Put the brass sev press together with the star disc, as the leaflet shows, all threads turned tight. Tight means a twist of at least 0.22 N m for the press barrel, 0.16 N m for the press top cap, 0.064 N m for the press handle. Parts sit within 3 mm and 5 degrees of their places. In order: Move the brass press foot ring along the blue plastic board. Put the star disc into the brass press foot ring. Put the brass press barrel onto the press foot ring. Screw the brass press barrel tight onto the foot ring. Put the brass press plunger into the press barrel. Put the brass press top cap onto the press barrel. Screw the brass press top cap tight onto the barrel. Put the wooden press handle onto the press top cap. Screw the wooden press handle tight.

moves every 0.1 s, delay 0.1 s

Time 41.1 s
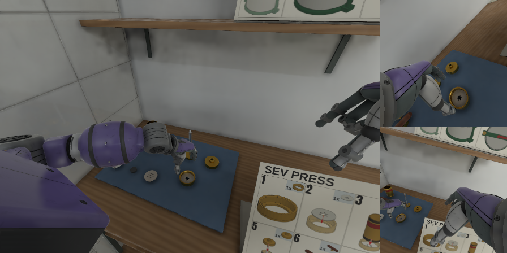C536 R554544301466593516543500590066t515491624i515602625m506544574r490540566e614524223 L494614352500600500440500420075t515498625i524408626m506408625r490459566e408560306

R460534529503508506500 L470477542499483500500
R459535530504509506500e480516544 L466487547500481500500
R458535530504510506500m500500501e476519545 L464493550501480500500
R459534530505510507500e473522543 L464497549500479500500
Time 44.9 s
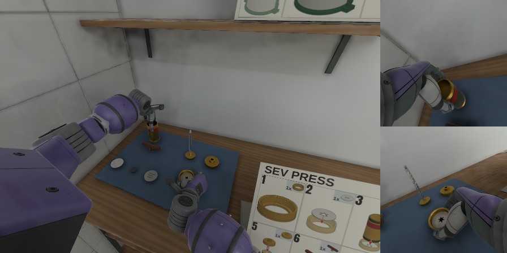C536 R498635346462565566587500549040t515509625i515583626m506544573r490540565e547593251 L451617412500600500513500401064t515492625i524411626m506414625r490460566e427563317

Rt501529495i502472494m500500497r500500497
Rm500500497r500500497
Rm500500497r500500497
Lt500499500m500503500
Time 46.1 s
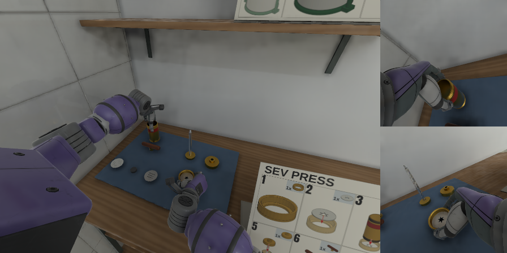C536 R498635346462565566587500549039t515509624i515582625m506545563r490542556e547593251 L451617412500600500513500401049t515486625i524422625m507422626r490460565e427563317

L500494500t502468492i499516498m499520495r500500497
L501488499500499500500i499516497m500520494
L504479495501496500500t501468492r500500497
L509473488500493500500
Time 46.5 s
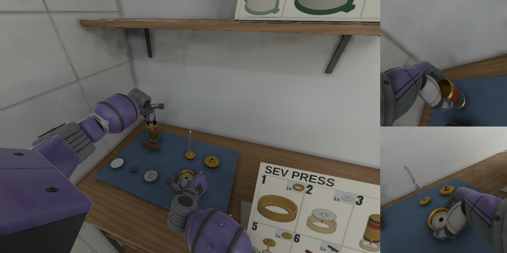C536 R498635346462565566587500549039t515509624i515582625m506545563r490543556e547593251 L452614411500600500515500401048t516486625i524423625m506423626r490459561e425562317

L517472476500489500500m500519494r500499497
L525475466500486500500
L531484457500482500500
L534489453499478500500t502468492i498514498r500499498e505506500
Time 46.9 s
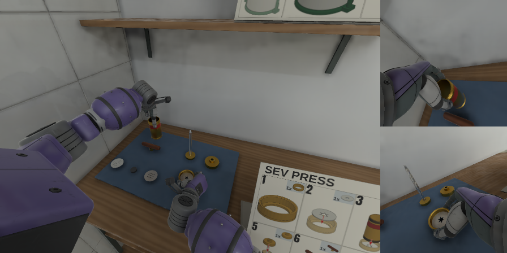C536 R498635346462565566587500549039t515509624i515582625m506545563r490543556e547593251 L460604400500600501532501405048t515486625i524423625m507423626r490459558e422562315

L535495452499477500500
L534496453499476500500
L528498461499480500500
L523498469499484500500
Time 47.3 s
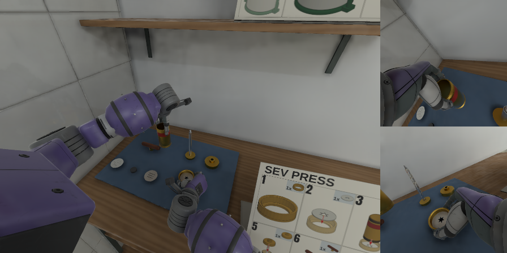C536 R498635346462565566587500549039t515509624i515582625m506545563r490543556e547593251 L472602383500600501558501418048t515486625i524423626m507423626r490458556e427566316

L520498474499487500500t502469492i499513497m499518494r500499500e514496508
L520498475499488500500e506472516
L520497474499488500500e505455520
Rt500525496i502476496r500501500 L519498472499486500500e510453519
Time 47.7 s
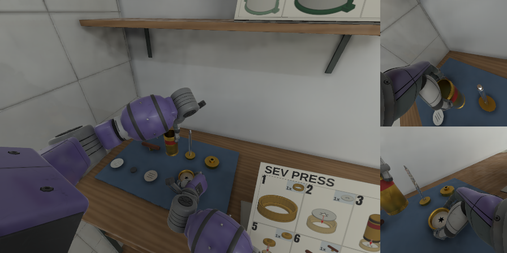C536 R498635346462565566587500549039t515509624i515582625m506545563r490543556e547593251 L481601371500600501573500432048t515486625i524423625m506423626r490457556e433564320

L520499471499486499500e516458517
L523503466499485500500e524467515
L527507462499485500500e531477512
L524512466499487500500e530486508
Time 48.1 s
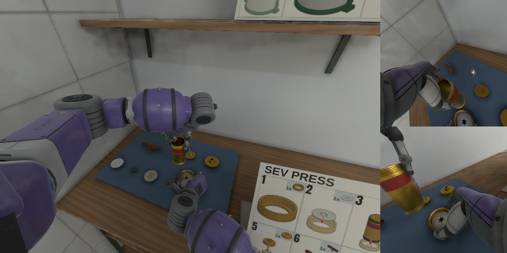C536 R498635346462565566587500549039t515509624i515582625m506545563r490544556e547593251 L491602356500600501587500450048t515486624i524423625m506423626r490457556e443545328

L517517477499490500500e523494505
Rt501524497i503477496 L509516488499494500500e514498502
L504511495t502468492i498514498e508499501
Rt500523497 L501506499e504496501
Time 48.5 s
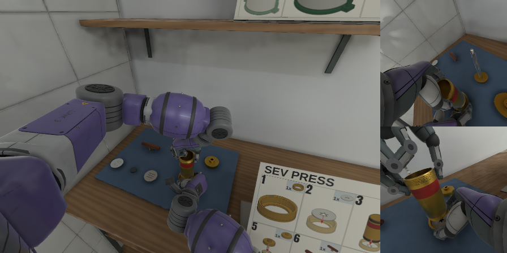C536 R498635346462565566587500549039t515509624i515582625m506545563r490544556e547593251 L497609348500600500592500462048t515486624i524423625m506423626r490457556e450544329

Rt501524497 L500504500e502496501
Rt500524497 Le501496500
hold
hold
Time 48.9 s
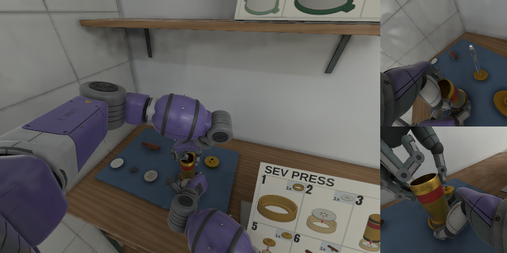C536 R498635346462565566587500549039t515509624i516582625m506545563r490544556e547593251 L497610348500600500592500462048t515486624i523423625m506423626r490457556e450542330

L500500499
hold
hold
hold
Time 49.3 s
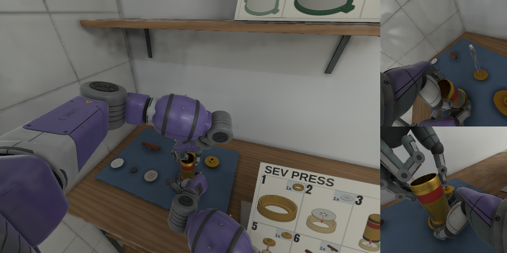C536 R498635346462565566587501549039t515509624i516582625m506545563r490544556e547593251 L497611348500600500592500462048t515486624i523423625m506423626r490457556e450543330

L499500500
L498502500
L498503500
Rt502525497i502476496 L499504500
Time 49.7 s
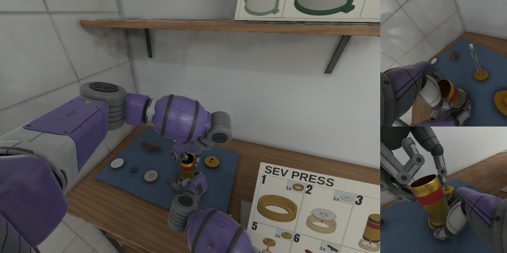C536 R498635346462565566587501549039t515509624i516582625m506545563r490544556e547593251 L497612348500600500592500462048t515486624i523423625m506423626r490457556e450543330

L500504500
L500504500
L500503500
R500500500 L500498500t501469493
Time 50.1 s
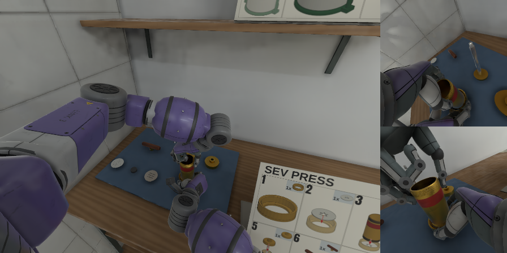C536 R498635346462565566587500549039t515509624i516582625m506545563r490544556e547593251 L497613348500600500592500462048t515486624i523423625m506423625r490457556e450544330

hold
L500499500
hold
hold
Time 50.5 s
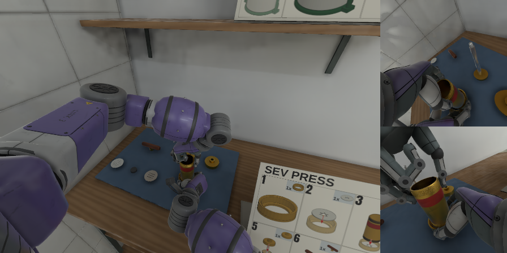C536 R498635346462565566587500549039t515509624i516582625m506545563r490544556e547593251 L497612348500600500592500462048t515486624i523423625m506423626r490457556e450544330

hold
hold
L500500500
L500501500
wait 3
L500499500
hold
L501499501
L500498500
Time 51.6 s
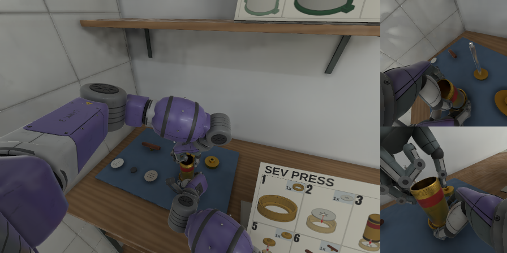C536 R498635346462565566587500549039t515509624i516582625m506545563r490544556e547593251 L497612348500600500592500462048t515486624i523423625m506423626r490457556e450544330

L500498499
hold
L499497500
hold
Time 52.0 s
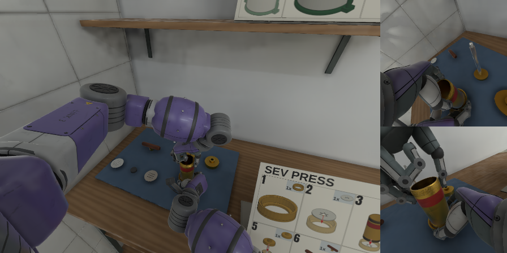C536 R498635346462565566587500549039t515509624i516582625m506545563r490544556e547593251 L497612348500600500592500462048t515486624i523423625m506423626r490457556e450544329

L499499500i499513498m500518495
L499501500
L499502500
L500501500
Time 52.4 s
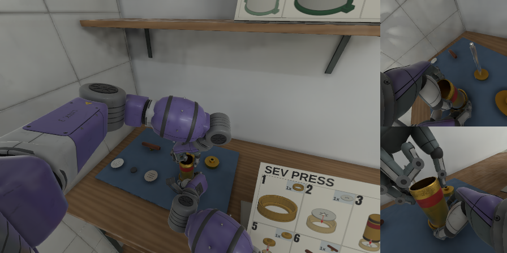C536 R498635346462565566587500549039t515509624i516582625m506545563r490544556e547593251 L496612348500600500592500462048t515486624i524423626m506423626r490457556e449544329

L500502500
L500502499
L501500499t502470493
L501499500
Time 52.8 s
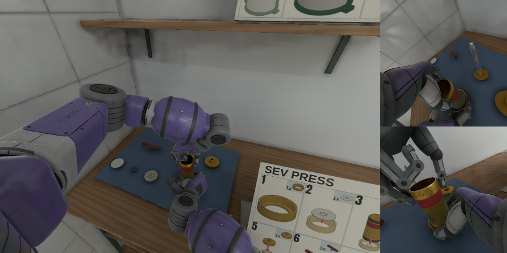C536 R498635346462565566587500549039t515509624i516582625m506545563r490544556e547593251 L496613348500600500592500462048t515486624i524423626m506423626r490457556e450544330

L500499501
L499500500
L499501500
L500501500
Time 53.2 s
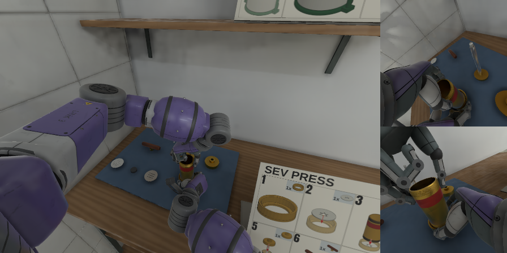C536 R498635346462565566587500549039t515509624i516582625m506545563r490544556e547593251 L496612348500600500592500462048t515486624i524423626m506423626r490457556e449544329

hold
L501501500
L502500500
hold
L501500500t503469492
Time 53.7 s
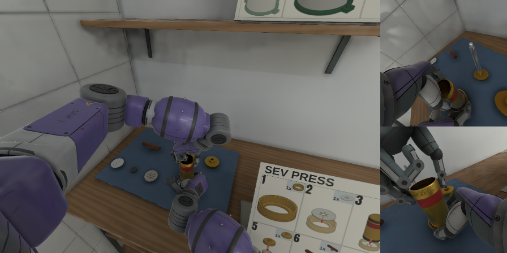C536 R498635346462565566587500549039t515509624i516582625m506545563r490544556e547593251 L497613348500600500592500462048t515486624i524423626m506423626r490457556e450544330

L500500500
hold
hold
L502499500
L503498499
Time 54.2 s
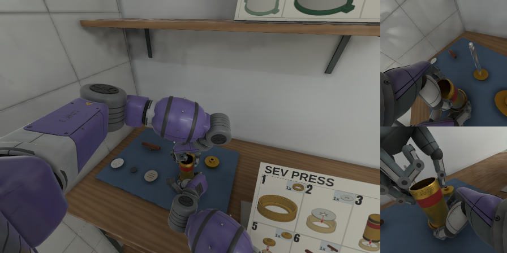C536 R498635346462565566587500549039t515509624i516582625m506545563r490544556e547593251 L496613348500600500592500462048t515486624i524423626m506423626r490457556e450544330

hold
Rt501526497i502475496 L502498498
hold
L500499499t502470493
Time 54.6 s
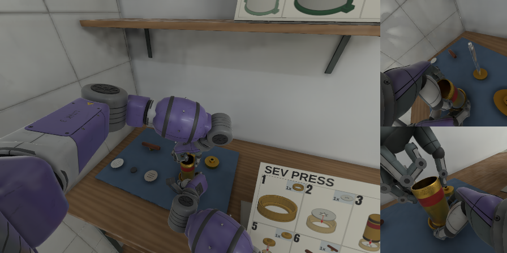C536 R498635346462565566587500549039t515509624i516582625m506545563r490544556e547593251 L497612347500600500592500462048t515486624i524423626m506423626r490457556e450544329

Rt501527496i502474495 L499501500
hold
Rt501528496i503473495 L499502500
hold
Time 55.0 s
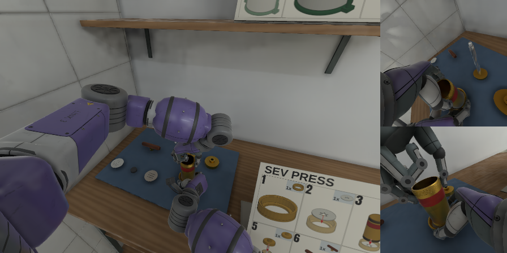C536 R498635346462565566587500549039t515509625i515582625m506545563r490544556e547593251 L497612347500600500592500462048t515486624i524423626m506423626r490457556e450544330

L499500500
L498499499
Rt501528495
Rt501529495 L499499499
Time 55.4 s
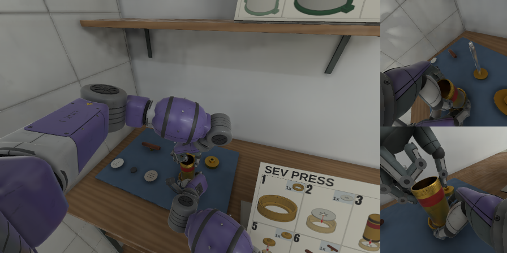C536 R498635346462565566587501549039t515509625i516582626m506545563r490544556e547593251 L497612347500600500592500462048t516486624i524423626m506423626r490457556e450544329

Ri501472494 L499498500t501470493
hold
L498498500
Rt501527496i503474495 L498498501
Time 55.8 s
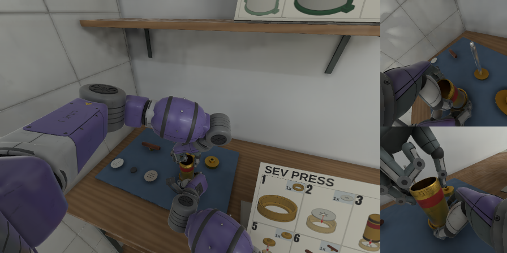C536 R498635346462565566587500549039t515510625i515582625m506545563r490544556e547593251 L496612347500600500592500462048t516486624i524423626m506423626r490457556e449544329

hold
Rt501525496i503475496 L500500500
L500501500
Ri502476496 L500502500
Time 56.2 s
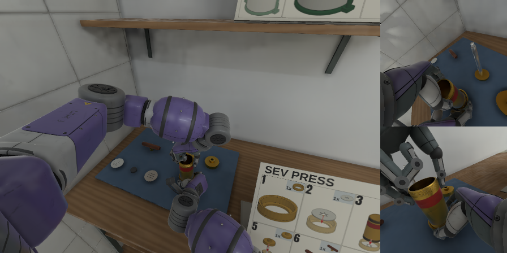C536 R498635346462565566587500549039t515509625i516582625m506545563r490544556e547593251 L496612347500600500592500462048t516486624i524423626m506423626r490457556e449544329

L500502500
L500501499
L500501498
L500500499
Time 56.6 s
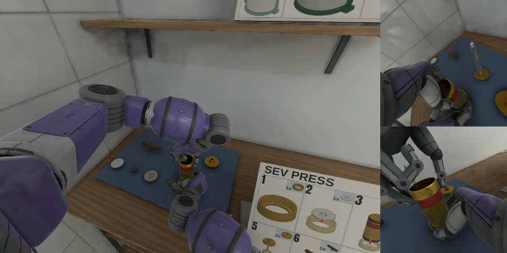C536 R498635346462565566587500549039t515509624i516582625m506545563r490544556e547593251 L496613348500600500592500462048t516486624i524423626m506423626r490457556e449544329

L500499500t500470493m500518494
L500499501
L500498502
L500498503
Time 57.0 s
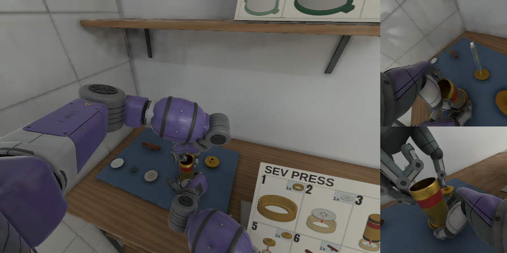C536 R498635346462565566587501549039t515509624i516582625m506545563r490544556e547593251 L496612348500600500592500462048t515486624i524423626m507423626r490457556e449544329

L501498502
L502497501
hold
Rt501524497 L501499500
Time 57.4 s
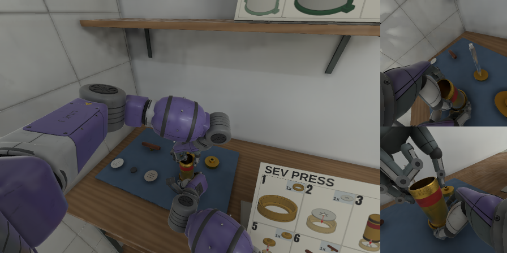C536 R498635346462565566587500549039t515509624i516582625m506545563r490544556e547593251 L496612348500600500592500462048t515486624i524423626m507423626r490457556e450544329

L500501500
L500502500
L500501500
L500501500
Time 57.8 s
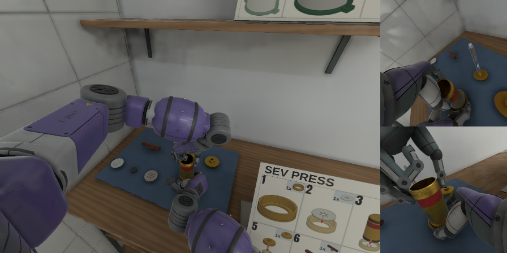C536 R498635346462565566587500549039t515509624i516582625m506545563r490544556e547593251 L496613349500600500592500462048t515486624i524423626m507423626r490457556e450544329

L500502499
Lt502471493
L501501500
L501500500500499500500
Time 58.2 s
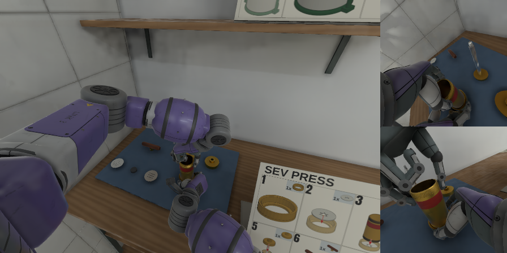C536 R498635346462565566587500549039t515509624i516582625m506545563r490544556e547593251 L496614348500600500592500462048t515486624i524423626m507423626r490457556e450545329

L500501500500499501500
L500501500501500502500
L501501500501501502500
L500502500501500502500
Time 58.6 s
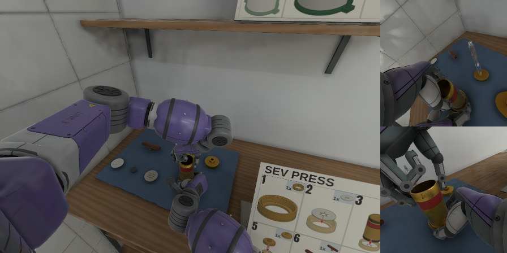C536 R498635346462565566587500549039t516509624i516582625m506545563r490544556e547593251 L496614349498600501593503462048t514486624i524423626m507423626r490457556e451545329

Lt503470494m499519494
L499502500500500501500
hold
Rt500525497 L500501500499500500500
L500501500499500499500t504469493
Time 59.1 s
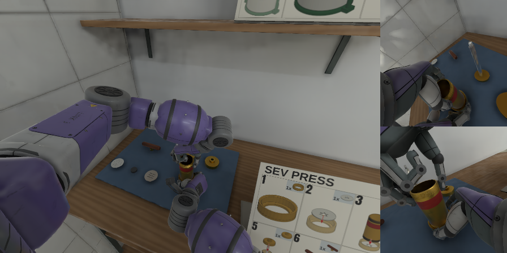C536 R498635346462565566587501549039t516509624i516582625m506545563r490544556e547593251 L496614349496600501592504462048t514486624i524423626m506423626r490457556e452545330

R500500500500500500500 L500499500500500500500
hold
hold
hold
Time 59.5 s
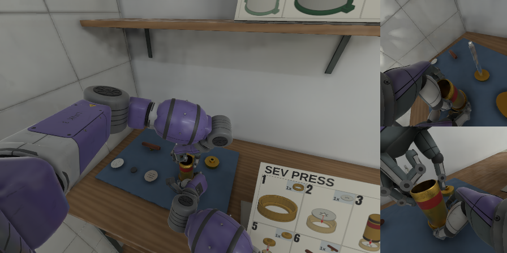C536 R498635346462565566587501549039t516509625i516582625m506545563r490544556e547593251 L496614349497600501592503462048t515486624i524423626m506423626r490457556e451545329

hold
Rt500526496i502474495 Lt504468492i498514497m499520493
L500499500500501500500
L500500500500503499500
L500500500500507498500t504467492
L500499500499511498500t503467492i499515497
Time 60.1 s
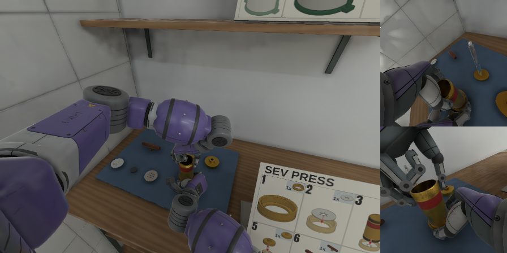C536 R498635346462565566587501549039t516509624i516582625m506545563r490544556e547593251 L496614349498600501591502459048t516486624i523423625m505423625r490457556e450545329

L500500501499526499500t502467492
L500500501500543499500t500467492
L500499500500552500500
L500499500500555500500
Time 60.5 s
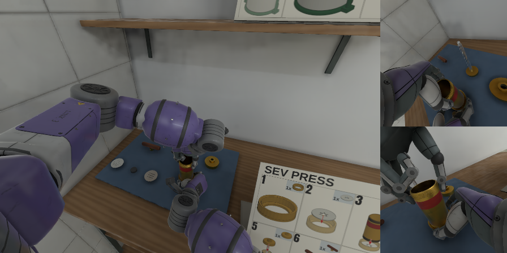C536 R498635346462565566587501549039t516509624i516582625m506545563r490544556e547593251 L496614349500600500564500423048t517486625i523423625m505424625r490457556e439542328

L501500500500555500500
Ri502475496 L500500500500554500500
L500500500500554500500
L500500499500555500500
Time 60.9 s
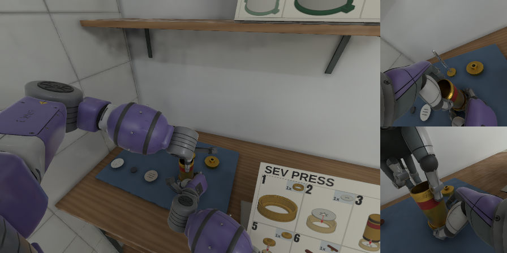C536 R498635346462565566587501549039t516509624i515582625m506545563r490544556e547593251 L496614349499600500490500400048t516486625i523423625m505423625r490457556e420539321

L500500499499555500500
L500500499499554500500
L501500499496549497500
L501500502492539495500
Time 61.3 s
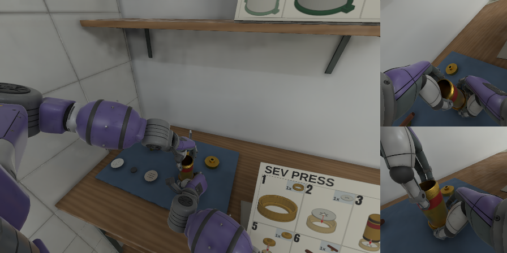C536 R498635346462565566587501549039t515509624i515582625m506545563r490544556e547593251 L496614348499600500422499437048t516486625i523423625m505423625r490457556e410536314

L501500501487532496500t500467492i499514498m501519494
L503499495487540498500
L501499494497557499500
L499502499511575496500
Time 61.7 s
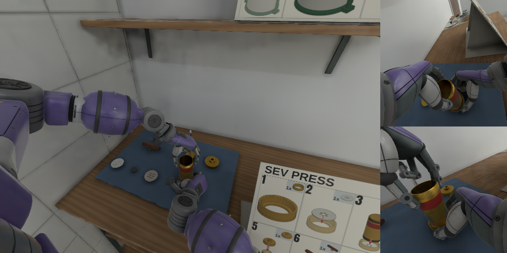C536 R497635346462565566587501549039t515509624i515582625m506545563r490544556e547593251 L496614348499599486402496478048t514486624i523423625m506423625r490457556e414536317

L499503503513578493500t504468493i499513498m499519495
L501501502507567495500
L500500502502560498500t503470493i498512498m499518495
L500500502501557500500
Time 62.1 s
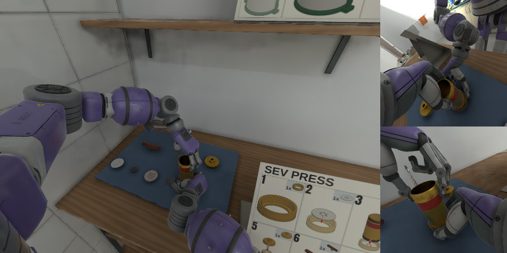C536 R498635346462565566587501549039t515509624i515582625m506545563r490544556e547593251 L496614348500600500437500578048t515486625i524423626m506423625r490457556e434543326

L500501501501555501500t501471493
L500500501501554501500t501470493i499513497
L500500501501554501500t501468492i499514497m500519494
Rt500525497i502476496 L500500502501555501500
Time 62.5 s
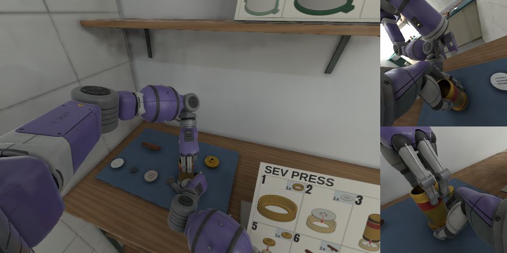C536 R498635346462565566587501549039t515509624i515582625m506545563r490544556e547593251 L496614348501600499512500599048t516486624i523423625m506423626r490457556e451545329

L500499502501549501500t500467492
L500499501501539501500
L501500502501523501500
L501499502
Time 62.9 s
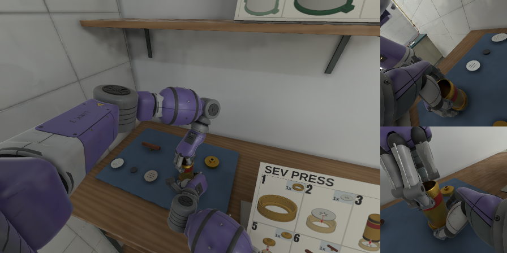C536 R498635346462565566587501549039t515509624i515582625m506545563r490544556e547593251 L496614348500600499569501572048t516486624i524423625m506423626r490457556e457544330

L501499501502502500500
hold
hold
L500500502500498500500t500474494i499511498m500516495e502497500
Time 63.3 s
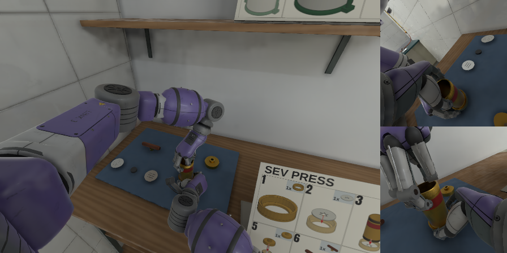C536 R498635346462565566587501549039t515509624i515582625m506545563r490544556e547593251 L496614348500600500572500570048t515486624i524423625m506423626r490457556e457544330

L500501502500496500500t500490499i499504500m500506499e501497500
L501501502501493500500t500501500i500499500m500499500
L500501502501488500500t501501500i500499500
L500501502501471499500t501502500i500499500m500499500
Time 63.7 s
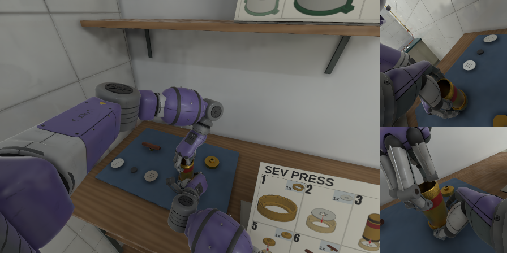C536 R498635346462565566587501549039t515509624i515582625m506545563r490544556e547593251 L496614349499600500566500575051t514487624i524421626m506420626r490457556e457544330

Rt500526496i502475496 L500501501500455499500t501503500i500499500
L500500501500446500500t500506500i500496500m500497500r500501501e474503498
L500500501500445500500t500508500i499491500m500492499r500502505
L500499501500444499500t500505500r500501505
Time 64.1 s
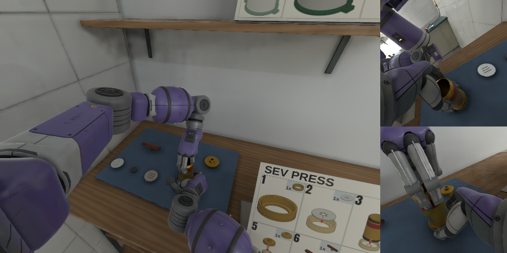C536 R498635346462565566587501550039t515509624i515582625m506545563r490544556e547593251 L496614349500600500508500600059t515491624i524417626m506417626r490457557e447546329

L499500501500444499500t500502500i500497500m500496500r500501505e453498489
L499500500500445500500m500501500r500501505
L499500500500445500500m500501500r500501504
L499500499500444499500i500501500m500501500r500501503
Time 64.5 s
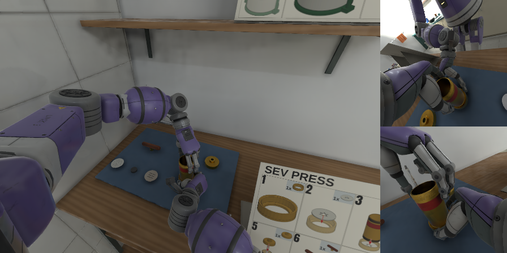C536 R498635346462565566587501549039t514509624i515582625m506545563r490544556e547593251 L496615349499600500434499575067t515494624i524412626m506412625r490459564e428545324

L499499500501446499500e457489480
L499500500500451499500
L500500499500457499500
L500500499500461499500
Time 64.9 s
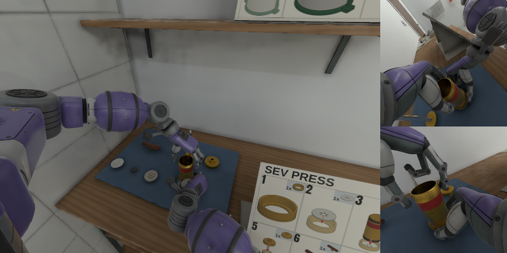C536 R498635346462565566587501549039t514509624i515582625m506545563r490544556e547593251 L496615349499600500402499518067t515494624i524413626m506413625r490460566e416542318

L500499499501464499500
L500500499500467499500
Rt501525497 L501500499500467499500
L501500500500466500500
